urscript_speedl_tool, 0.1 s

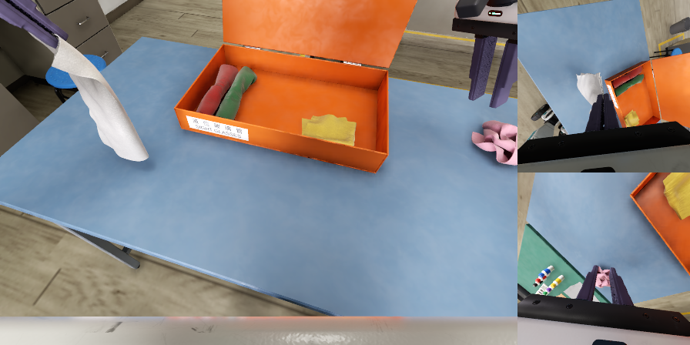R 416 278 367, 41 90 -14, -31 29 91, 28. L -286 163 346, 22 91 37, 45 -43 78, 3. Base. Head 0 55. Camera 460, 0 82 57, 100 0 0

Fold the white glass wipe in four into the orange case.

speedl(in_tool([-0.043, 0.010, 0.037, 0.13, -0.23, -0.56]), a=5) # right
rq_move(200) # right
speedl(in_tool([-0.067, 0.132, -0.018, 0.20, 0.03, -0.08]), a=5) # left
rq_move(245) # left
set_base([0.000, 0.000, 0.00])
set_head([0.00, 0.00])
